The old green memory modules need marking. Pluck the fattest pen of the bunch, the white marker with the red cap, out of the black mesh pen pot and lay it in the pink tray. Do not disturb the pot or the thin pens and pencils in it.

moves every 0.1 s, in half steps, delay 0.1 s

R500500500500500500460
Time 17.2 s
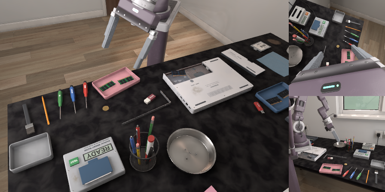C547 R490582365461588473419481555110e519465401

R503502497498498499460
R507506490496496499460
R518514476494490500500
R528522462490484499500
R540532449484476499460
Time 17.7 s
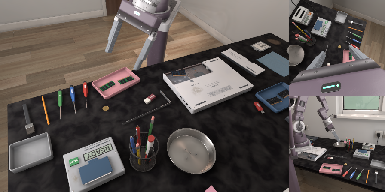C547 R492584362463587469416483552083e521466399

R552538438478470498460
R563542427475466495460e466552417
R568544424475466495470e445566411
R564542423475466495500e431578411
R561540422475466495500e425590415
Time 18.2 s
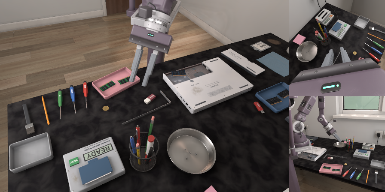C547 R506594346476581446405493531028e518477381

R547536426475468495500e420588432
R533530432478472496500e421580451
R518520445484478497500e433560472
R508512461488486499500
R502504480
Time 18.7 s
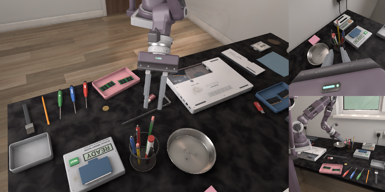C547 R516602330493571430400499509028e501496366

R498502491496496499500
hold
hold
hold
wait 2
R497504495
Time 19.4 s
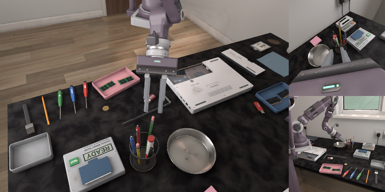C547 R516602328495569428400500507028e498499366

R496510486
R494516471502502501500
R495516459
R497514453
R497510455
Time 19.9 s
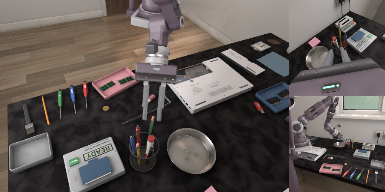C547 R515605322495570429400500508028e498500365

R495506459
R497504462
R498504464
R497506468
R498504472
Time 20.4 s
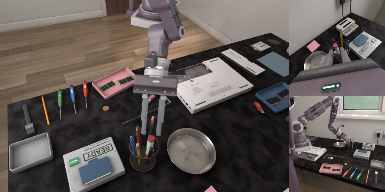C547 R514607311494570429400500508028e498502364

R499504477
R498500485
R500500494
hold
R500500500500500500472
hold
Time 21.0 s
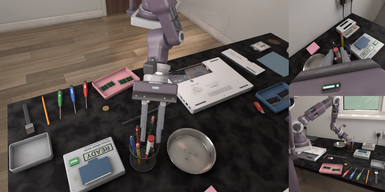C547 R514607308495570429400500508028e498502363

hold
hold
hold
hold
R500488500
R500474500
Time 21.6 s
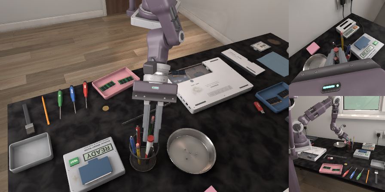C547 R513607308495570429400500508016e498502363

R500450500
R500432500
R500412500
R500406500e533416564
R501400498
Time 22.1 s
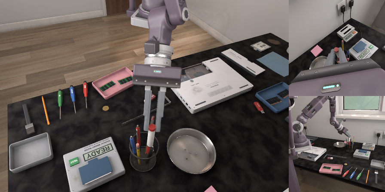C547 R513592308495570429400500508016e501490371

R496402501
R480408511
R460422524499500496500
R442452535499500483500
R437478542500500471500
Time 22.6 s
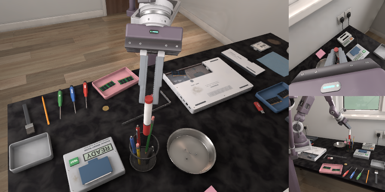C547 R509570311496570429400502507016e507472390

R442496541503500463500
R451504538506500460500
R458510537508500461500
R461514539509500461500
R463518539511500462500
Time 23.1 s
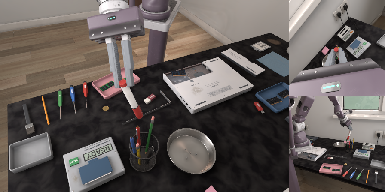C547 R496570321518571432406532508016e482474404

R467524542515500463500
R470528543519500464500
R476532545521500464500
R478536546522500467500e467530499
R480538546526500468500
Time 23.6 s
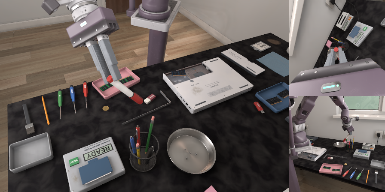C547 R489576332541571442420558515016e465483412

R485540544527500471500
R487542544531500474500
R488544547532500476500
R488544547533498479500
R490544547535498479500
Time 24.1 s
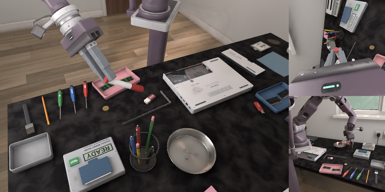C547 R485586343557571460435570531016e459490408

R490544547537500482500
R491544545538500486500e501530454
R491546545539500489500e508530444
R493546546540500491500e511532441
R490546547542500494500e513536443
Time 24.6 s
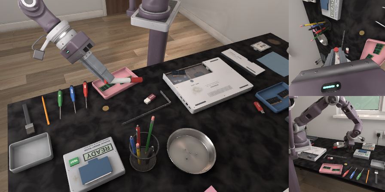C547 R482598355568572484445564555016e457500396

R490546547540500497500e515536444
R491546545540500499500e517538442
R491544545539500501500e521540444
R488544547541500504500e523542442
R488544549539500508500e527542443
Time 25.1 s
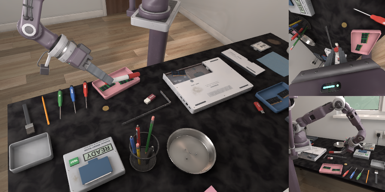C547 R480608365569572506446545572016e460508385

R487546550541500510500e532546443
R485544550540500514500e539548439
R483542549537500515500e548552437
R483536545533500516500e548550443
R482530539527500514500e543546452
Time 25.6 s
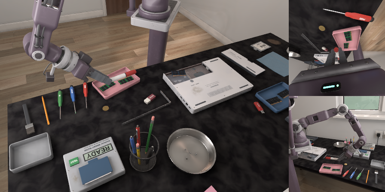C547 R476619378562573529444514582016e468519371

R486520527519500512500e532534468
R490512518512498508500e523520480
hold
R499502504501500502500
hold
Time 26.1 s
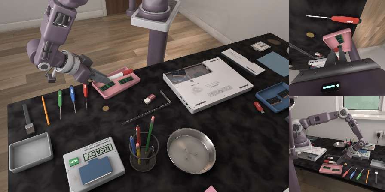C547 R474623383557573539443500582016e475527364

hold
hold
R503506497501500498500
R506516495
R509528492501502498500e505532491
R509538490e505540489
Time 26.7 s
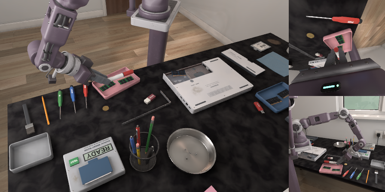C547 R474624382557573539444500583016e475528364

R507540492e505542491
R503536497
R500528500
R500522500
hold
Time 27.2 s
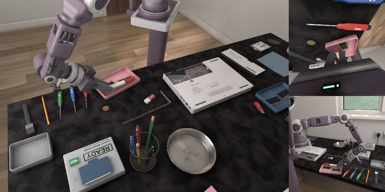C547 R476633381557572538444500583016e476537362

R500504500
hold
hold
R500500500501500498510
R500500500501500498508
hold
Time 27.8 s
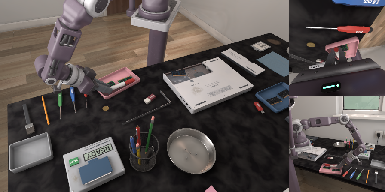C547 R476634381558572538444500583017e476538362

hold
R500496500
R501488498e510494495
R499472498e517486491
R497454497e527478487
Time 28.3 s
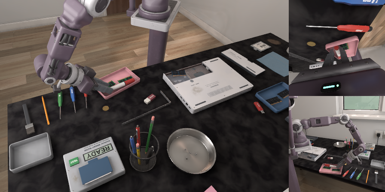C547 R476633381558572538444500583024e476538362

R492436491500500500540e526466489
R486420483502500501540
R482420478502500501540
R482428478500500500540e508466502
R484444483501500498540e506484500
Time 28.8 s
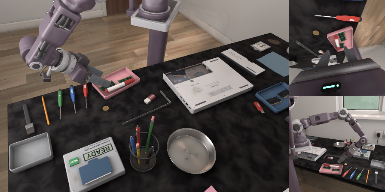C547 R473616377557573538445500583066e481529360

R489462486501500498537e504494499
R492480491
hold
hold
hold
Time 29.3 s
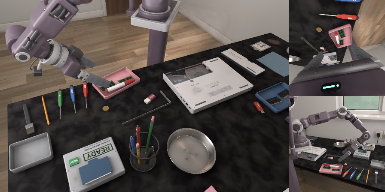C547 R471609375558572538445500583110e482526360

hold
hold
hold
hold
hold
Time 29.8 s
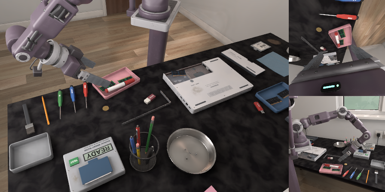C547 R471609375558572538445500583110e482526360

hold
hold
hold
hold
hold
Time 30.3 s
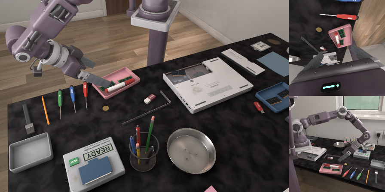C547 R471609375558572538445500583110e482526360

done
